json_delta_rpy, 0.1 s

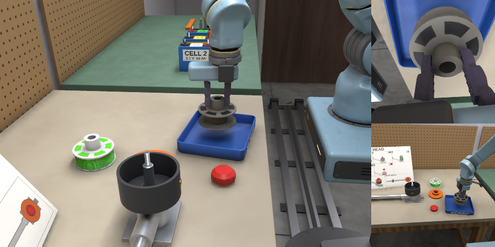R 414 176 95, 0 1 -100, 99 11 1, 30. Camera 382 917 426, 14 -87 -46, -99 -14 -3

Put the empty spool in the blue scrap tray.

{"arm": {"position": {"x": -4.4, "y": 5.3, "z": -0.5}, "grip": 0.00}}
